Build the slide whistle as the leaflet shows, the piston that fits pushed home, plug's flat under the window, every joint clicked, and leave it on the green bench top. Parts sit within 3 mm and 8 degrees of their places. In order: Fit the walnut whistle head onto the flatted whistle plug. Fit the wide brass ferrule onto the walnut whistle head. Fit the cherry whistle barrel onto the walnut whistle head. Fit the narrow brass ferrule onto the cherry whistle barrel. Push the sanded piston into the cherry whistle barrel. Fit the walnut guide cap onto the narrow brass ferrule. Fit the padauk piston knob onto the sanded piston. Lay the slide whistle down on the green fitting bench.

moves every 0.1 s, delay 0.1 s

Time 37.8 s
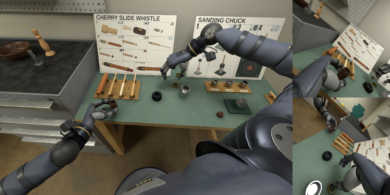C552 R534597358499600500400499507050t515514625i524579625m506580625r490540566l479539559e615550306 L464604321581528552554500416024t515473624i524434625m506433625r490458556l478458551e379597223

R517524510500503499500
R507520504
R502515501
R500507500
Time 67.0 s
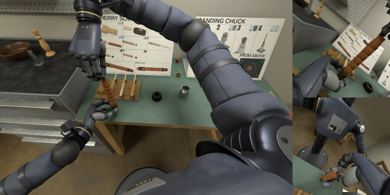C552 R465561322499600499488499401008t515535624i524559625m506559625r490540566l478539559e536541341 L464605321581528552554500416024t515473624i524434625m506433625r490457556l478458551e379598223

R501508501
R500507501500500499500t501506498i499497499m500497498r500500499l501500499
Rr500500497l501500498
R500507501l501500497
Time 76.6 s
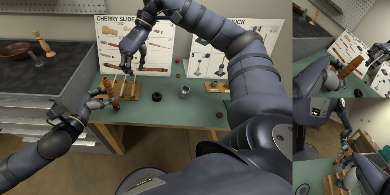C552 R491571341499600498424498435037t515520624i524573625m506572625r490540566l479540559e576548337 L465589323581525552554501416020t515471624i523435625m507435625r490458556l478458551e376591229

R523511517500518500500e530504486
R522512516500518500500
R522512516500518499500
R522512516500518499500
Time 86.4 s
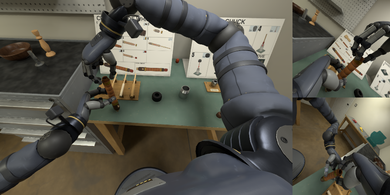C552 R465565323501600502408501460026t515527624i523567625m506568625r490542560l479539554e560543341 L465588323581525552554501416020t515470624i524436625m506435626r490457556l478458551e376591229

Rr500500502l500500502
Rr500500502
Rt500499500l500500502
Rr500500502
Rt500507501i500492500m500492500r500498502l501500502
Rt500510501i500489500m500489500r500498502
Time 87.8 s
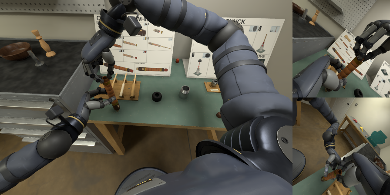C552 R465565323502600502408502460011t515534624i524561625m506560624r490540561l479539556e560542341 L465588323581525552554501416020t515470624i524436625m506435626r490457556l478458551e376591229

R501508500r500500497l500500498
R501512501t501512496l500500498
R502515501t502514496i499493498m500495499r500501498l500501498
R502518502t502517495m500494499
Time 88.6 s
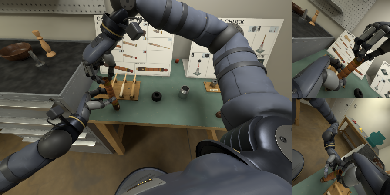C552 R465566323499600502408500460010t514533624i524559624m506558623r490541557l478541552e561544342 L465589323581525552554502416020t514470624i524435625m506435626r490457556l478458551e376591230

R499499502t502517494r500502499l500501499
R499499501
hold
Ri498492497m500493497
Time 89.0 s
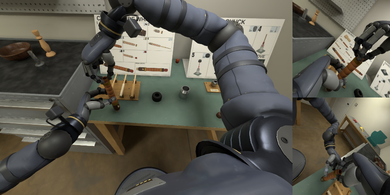C552 R465566323501600502408502460010t515534624i524560625m506559624r490543556l478542551e560543341 L465589323582525552554501416020t514470624i524436625m506435626r490457556l478458551e376591229

hold
hold
Rt501508498i499496499m500496499
Rt500501500i501500500m500500501
Rt500499500i500502500m500502500
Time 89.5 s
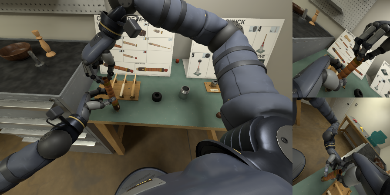C552 R465566323501600502408502460011t515533624i524560625m506559624r490543556l478542550e560543341 L465589323581525552554501416020t514471624i524436625m506435626r490457556l478458551e376591229

Rt500498500i500503500m500504500
Rt500497500i500504500m500505500
Rt500492499i500508500m500509500r500499502l500499501
Rt501492500i500508500m500508501r500497503l501497503
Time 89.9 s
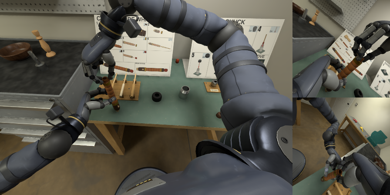C552 R465566323502600502408502460018t514530624i524564625m506563624r490543556l478542551e560543341 L465589323581525552554501416020t514471624i524436625m506435626r490457556l478458551e376591229

Rm500506501r500499505l500498504
Rr500499503l501499506
Rr500500502
Rt500499500r500500502l501500504
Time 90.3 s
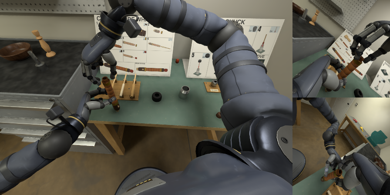C552 R465566323502600502408502460032t515523624i524571625m506571625r490541561l478540556e560543341 L465589323581525552554501416020t514471624i524436625m506435626r490457556l478458551e376591229

Rr500500502l500500502
R500494500r500500502
R501483500r500500502l500500501
R501484505500502500500r500500502
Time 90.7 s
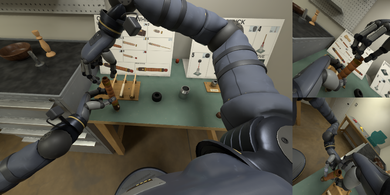C552 R465564323502600502408502460033t515523624i524571625m506571625r490541563l478540559e560542341 L465589323581525552554501416020t514471624i524436625m506435626r490457556l478458551e376591229

R501497514500506500500r500500502
R502514522500510501500
R503528528500512501500r500499501
R504535531499513500500
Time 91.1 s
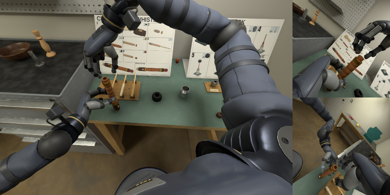C552 R466565330501600502405501470033t515523624i524571625m506571625r490541565l478540559e561542341 L465589323581525552554501416020t514471624i524436625m506435626r490457556l478458551e376591229

R504537531499513500500e514515498
R503537531500513501500e515512497
R504537531500514501500e513513498
R504536530500513501500
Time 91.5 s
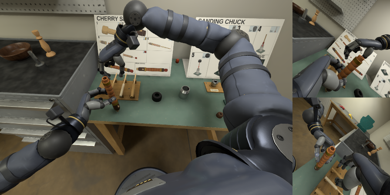C552 R468581343501600500401501489033t515523624i524571625m506571625r490540566l479540559e567548340 L465588323581525552554501416020t515471624i524436625m506435626r490457556l478458551e376590229

R503536529500512501500
R502534522500510500500
R502531514500506500500
R501525506501503500500
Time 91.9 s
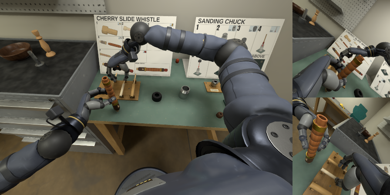C552 R469596354500600499400500506033t515523624i524571625m506571625r490540566l479540559e570555339 L465589323581525552554501416020t514471624i524436625m506435626r490457556l478458551e376591229

R500517502
R500509500
hold
hold
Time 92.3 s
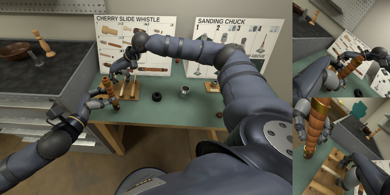C552 R469602355500600500400500507033t515523624i524571625m506571625r490540566l479540559e571558339 L465589323581525552554501416020t514471624i524436625m506435626r490457556l478458551e376591229

hold
R501506500t500504500i500496500m500496500
R501512500
R501515500t500504500i500496500m500496500
R500514500t500503500i500496500m500496500
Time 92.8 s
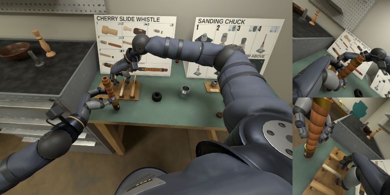C552 R469605355500600500400500507027t515525624i524568625m506568625r490540566l479540559e571560339 L465589323581525552554501416020t514471624i524436625m506435626r490457556l478458551e376591229

R500511500t500503500i500496500m500496500
R500507500t500503500i500496500m500496500
R500503500t500504500i500496500m500496500
Ri500496500m501496500
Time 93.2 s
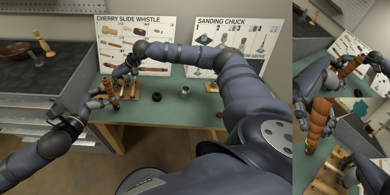C552 R469610355500600500400500507019t515529624i524563625m506563625r490540566l479540559e571562338 L465589323581525552554501416020t514471624i524436625m506435626r490457556l478458551e376591229

Rt500504500i500496500m501496500
Rt500504500i499496500m500496500
Ri499497500
Rt500504500m499500500
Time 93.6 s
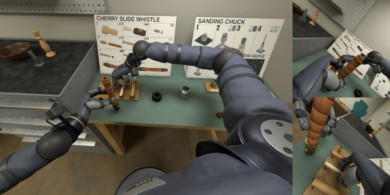C552 R469610355500600500400500507010t515533624i524559625m507559625r490540566l479540559e571562338 L465589323581525552554501416020t514471624i524436625m506435626r490457556l478458551e376591229

Rt500503499m500498499
Rt500507498i500497499m500496498r500501498l500500498
R500498500t500507497m500495498r500500497l501500497
R500487500t500508497i499495498m500495498r500500497e501491501
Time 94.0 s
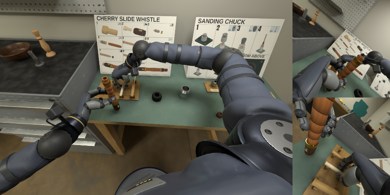C552 R469610355500600500400500507008t515534624i524558625m506558625r490540565l478540559e571562338 L465589323581525552554501416020t514471624i524436625m506435626r490457556l478458551e376591229

R501474500501499501500t500507498r500500497l501501498
R501467501505496504500r500500497l500500498
R501466501510492506500r500500497l500500498
R502467501512491507500
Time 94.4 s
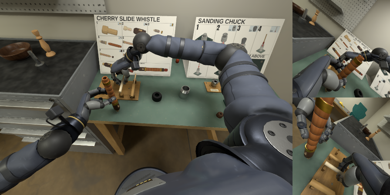C552 R470600355498600503400497505007t515534624i523557625m507557625r490540561l479540556e572558338 L465589323581525552554501416020t514471624i524436625m506435626r490457556l478458551e376591229

R503468502513490508500t501508498i500497499r500501497l500501498
R502469502513490508500
R502469502513490508500
R502469502513490508500r499501498l500501498e511493496
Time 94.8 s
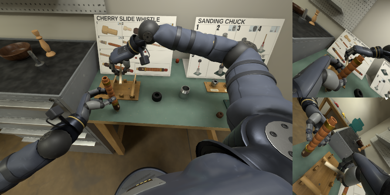C552 R470586357485597521401487489007t515535624i524557625m507557625r490541558l479541553e577555337 L465589323581525552554501416020t514471624i524436625m506435626r490457556l478458551e376591229

R503470502513490508500e512493495
R503470502512490508500
R502470502512490508500r500502499
R502471502513490508500
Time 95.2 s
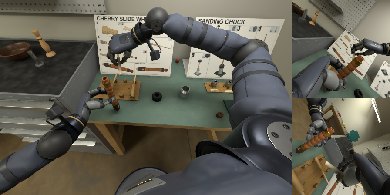C552 R470573358469588536407479471007t515535624i524557625m507557625r490542556l478542551e582553335 L465589323581525552554501416020t514471624i524436625m506435626r490457556l478458551e376591229

R502470503513490509500
R502470503513490508500
R503471503513490508500
R502473500513490508500
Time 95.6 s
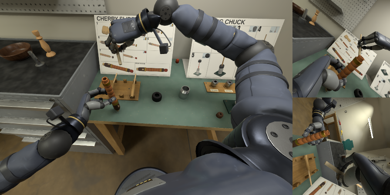C552 R471559360453575546415476453007t515535624i524557625m507557625r490543556l478542551e585553333 L465589323581525552554501416020t514470624i524436625m506435626r490457556l478458551e376591229

R501476495513490508500
R499482488513490508500e505501497 Lt501492498i499504499m500505498
R498488481512490508500
R497493474512490508500
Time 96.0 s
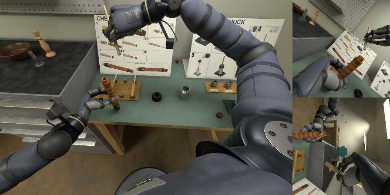C552 R471548358438559552426478436007t515535624i524557625m507557625r490543556l478542551e587554332 L465589323581525552554501416020t514471624i524436625m506435625r490457556l478458551e376591229

R496497471513490508500
R495498470513490509500
R495498469513490509500
R495498469513490508500
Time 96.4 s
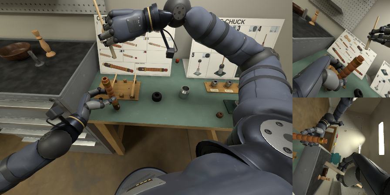C552 R468545346424541551439483423007t515535624i524557625m507557625r490543556l478542551e590557330 L465589323581525552554501416020t515471624i523436625m506435625r490457556l478458551e376591229

R495498469513490508500
R495498470513490508500
R495499471513490508500e499510499
R495501473511490507500
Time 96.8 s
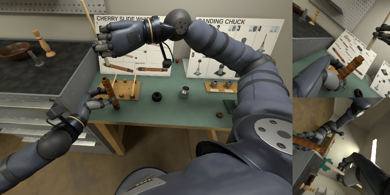C552 R466544332413521545452494412007t515535624i524557625m507557625r490543556l478542551e591562329 L465589323581525552554501416020t515471624i523436625m506435625r490457556l478458551e376591229

R496504477509492506500
R497510486506495504500
R499513495
R500509500
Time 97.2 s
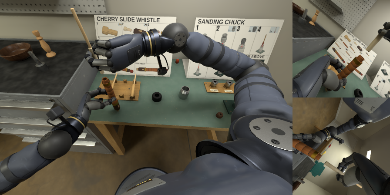C552 R464546323408508537463503407007t515535624i524557625m507557625r490543556l478542551e590568329 L465589323581525552554501416020t515471624i523436625m506435625r490457556l478458551e376591229

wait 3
R500500500
hold
hold
R501503497502500499500
R502506496503500499500
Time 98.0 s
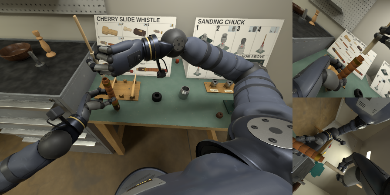C552 R464548322407507537463503407007t515535624i524557625m507557625r490543556l478542551e590569328 L465589323581525552554501416020t515471624i523436625m506435625r490457556l478458551e376591229

R502506497
R501504499501500500500
R500503500501499501500
R500503500501499502500
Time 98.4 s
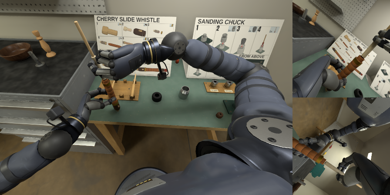C552 R464550321407507537463506407007t515535624i524557625m507557625r490543556l478542551e591569327 L465589323581525552554501416020t515471624i523436625m506435625r490457556l478458551e376591229

hold
hold
hold
R500500500
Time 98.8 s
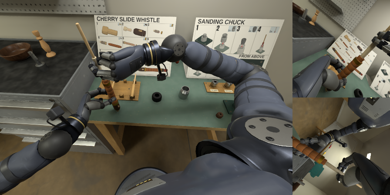C552 R464551321407505536464506407007t515535624i524557625m507557625r490543556l478542551e591571327 L465589323581525552554501416020t515471624i523436625m506435625r490457556l478458551e376591229

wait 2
R502501499501500503500
R503504499502500505500
R503509500
R502513500
